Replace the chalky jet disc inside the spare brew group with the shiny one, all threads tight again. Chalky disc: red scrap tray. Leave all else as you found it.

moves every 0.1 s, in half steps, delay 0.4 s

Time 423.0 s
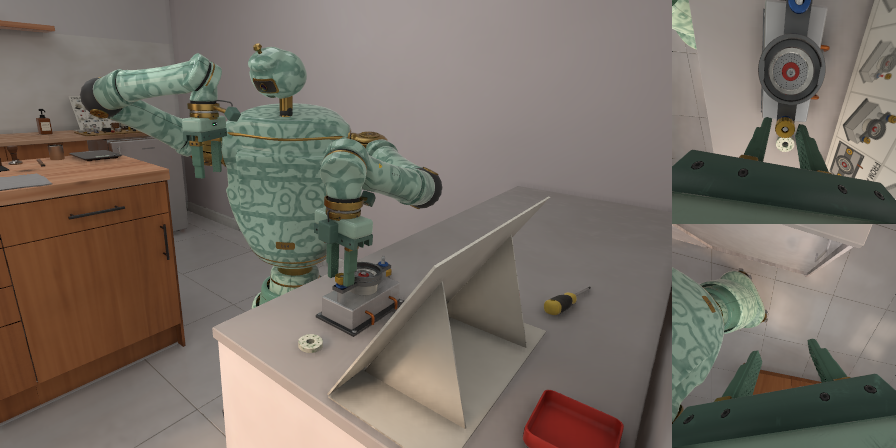C518 R427548491500600500473500404065e359507513 L505584426500600500572500431034e550551477

L500498502500380500500
L500498502500380500500
L500498500500378500500
L502498500500380500500
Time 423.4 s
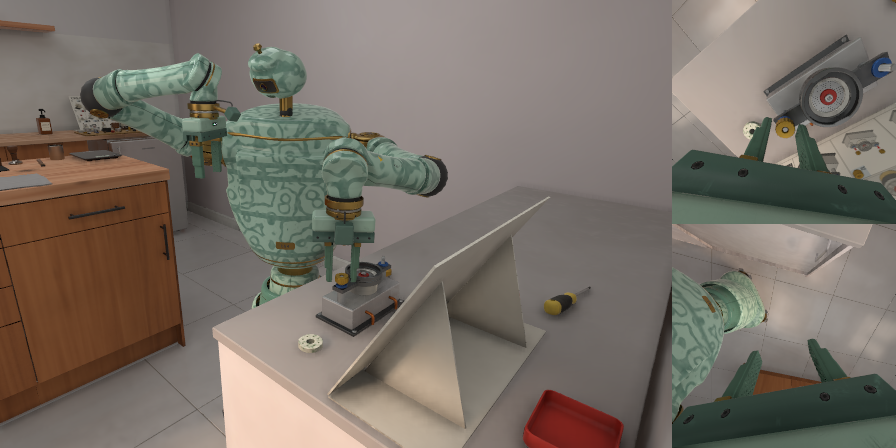C518 R427548491500600500473500404065e359507513 L505584426500600500599500513034e553544478

L500498500500378502500
L500498502500378502500
L500498502502380500500
L500498502502380500500
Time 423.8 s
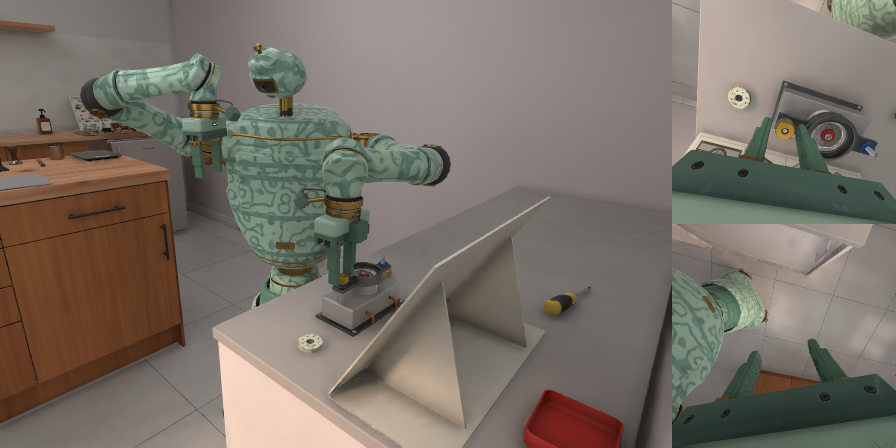C518 R427548491500600500473500404065e359507513 L505584426501600499553500585034e554538478

L500496500500380500500
L500496500500378500500
L500498502500378502500
L500498502500380502500
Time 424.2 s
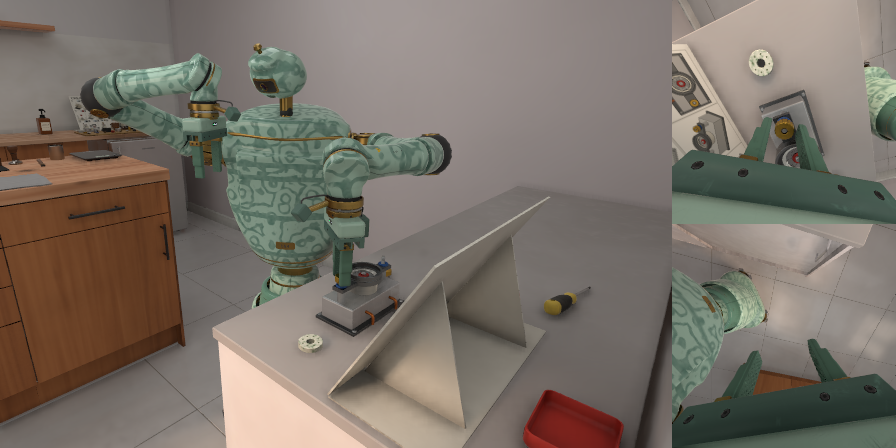C518 R427548491500600500473500404065e359507513 L505584427501600500466500594034e554532479

L500498502500380502500
L500498500500380500500e489464507
L500498500500380500500
L500498500500380500500e490480503
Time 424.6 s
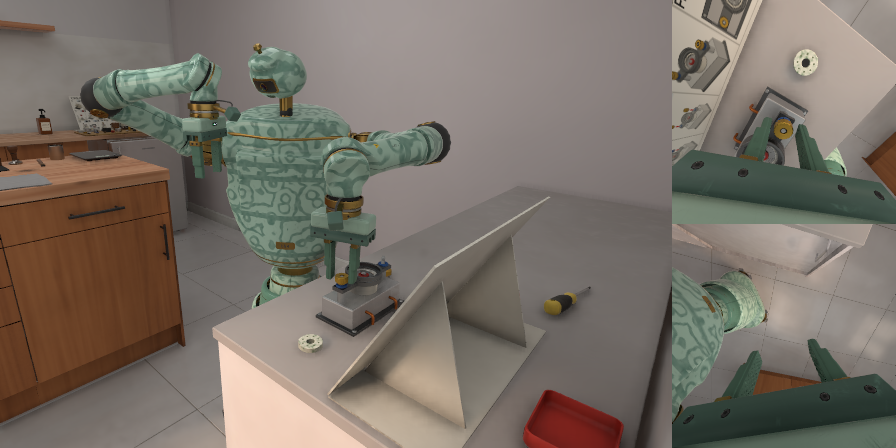C518 R427548491500600500473500404065e359507513 L505584427500600500405500532034e553525480

L500498502500378502500e498492502
L502498502500378502500e500494502
L502498502500394502500
L500500502500440500500
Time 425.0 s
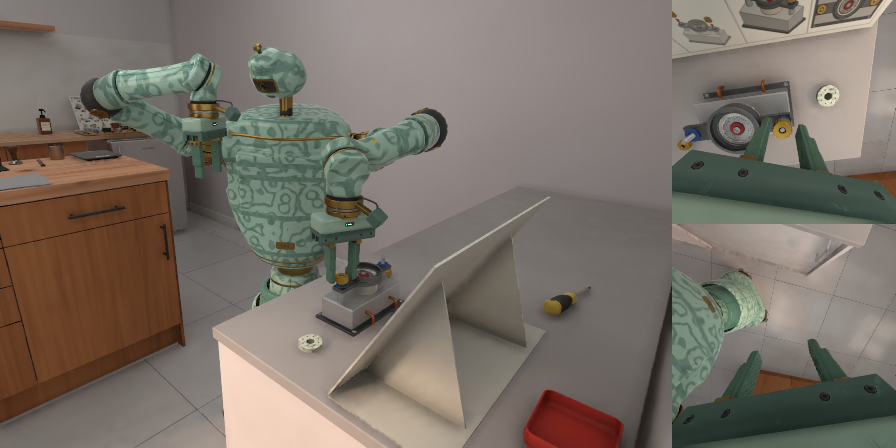C518 R427548491500600500473500404065e359507513 L505584426501600500416500446034e551519481

L500498500500480500466
hold
hold
hold
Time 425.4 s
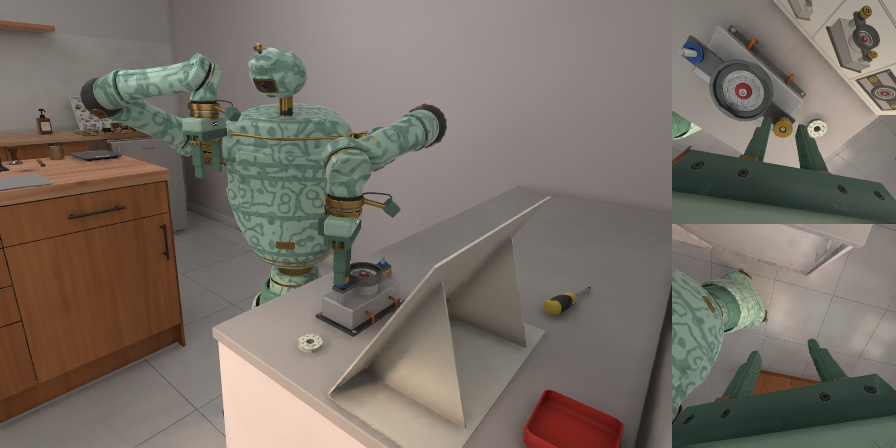C518 R427548491500600500473500404065e359507513 L505584427500600500480500402034e550516481

L500498498498516500500
L500498498498560500500
L500498498498602500500
L500500498498620500500
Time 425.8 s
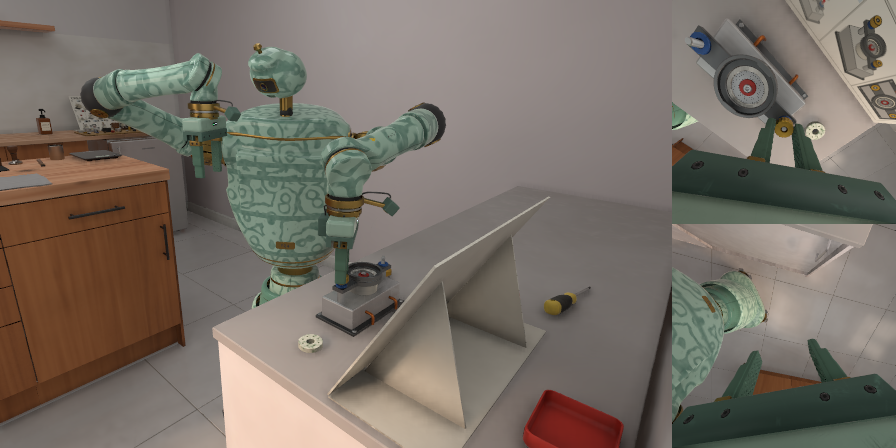C518 R427548492500600500473500404065e359507513 L505584427500600500484500401025e550516481

L500500498498624500500
L500500498498624500500
L500500498498622500500
L500500498498624500500
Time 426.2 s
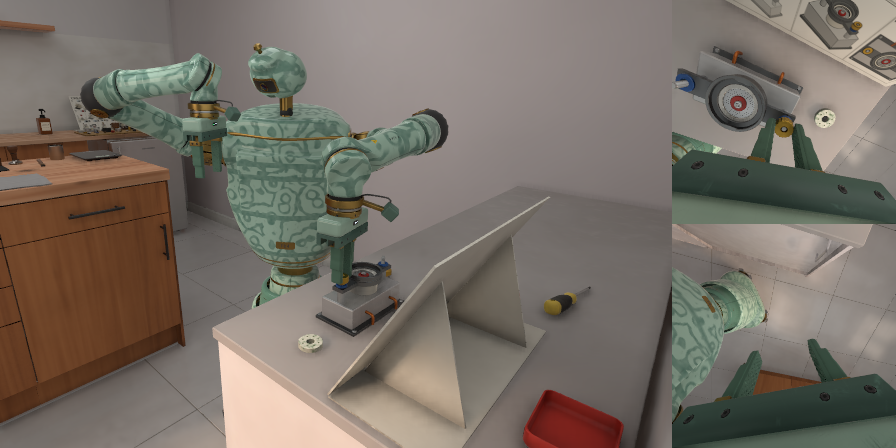C518 R427548492500600500473500404065e359507513 L505584427500600500438501421025e551519481

L500500498498624500500
L498500498498624500500
L498500498498624500500
L498500498498622500500
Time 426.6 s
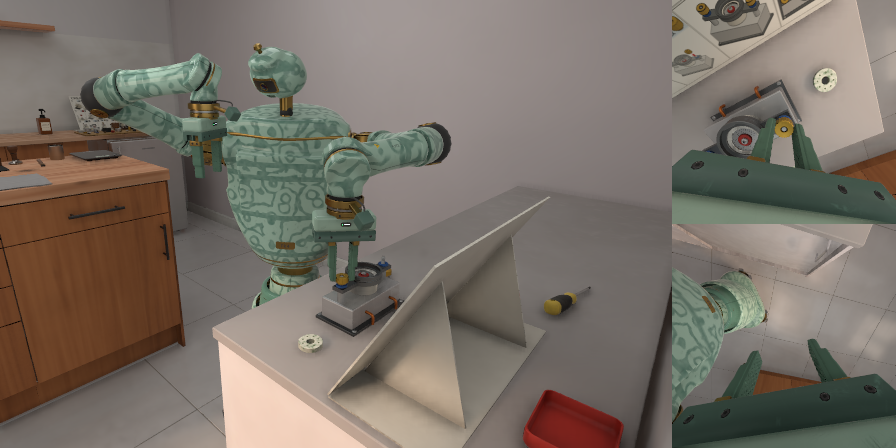C518 R427548492500600500473500404065e359507513 L505584427501600500400501499025e553526480

L498500498498624502500
L498502498498626502500e500526496
L498502498498624500500
L498502498498624500500
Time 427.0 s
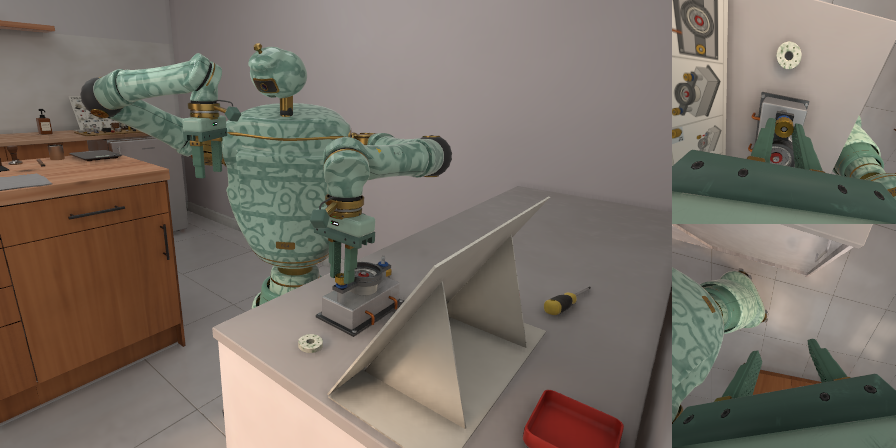C518 R427548491500600500473500404065e359507513 L505584427501600500436500577025e554533479

L496502500498622500500
L496502500498624502500
L496502500500624502500
L496502500498624502500
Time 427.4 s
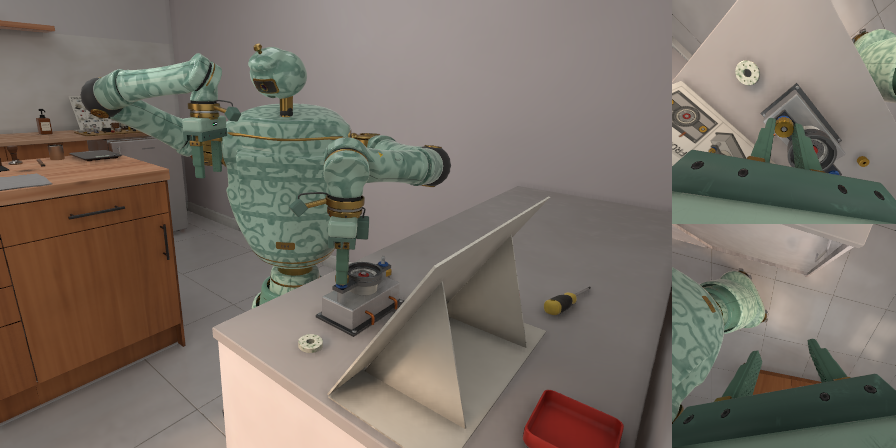C518 R427548492500600500473500404065e359507513 L505584427501600500521500598025e554538478

L496504500498626502500
L496504502498626502500
L496504502498626502500
L498504502500624502500
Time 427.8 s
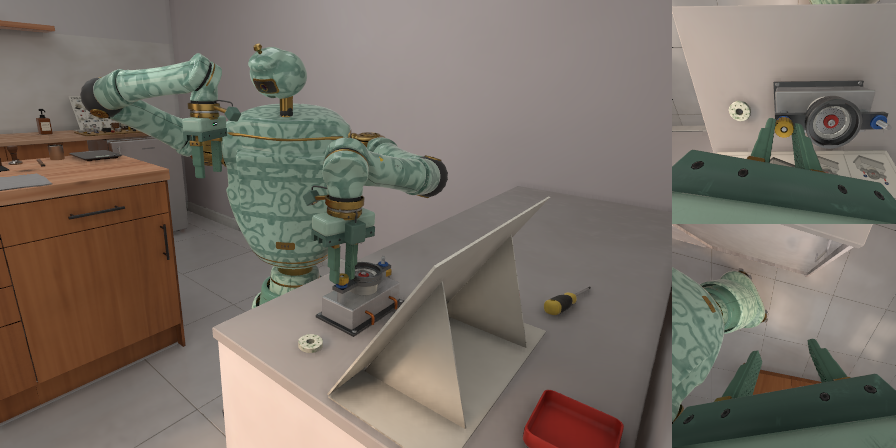C518 R427548491500600500473500404065e359507513 L505584426501600500589499545025e553544477

L496504502500622502500e494516501
L496504502500624502500
L498504502500610502500
L498504502500564502500
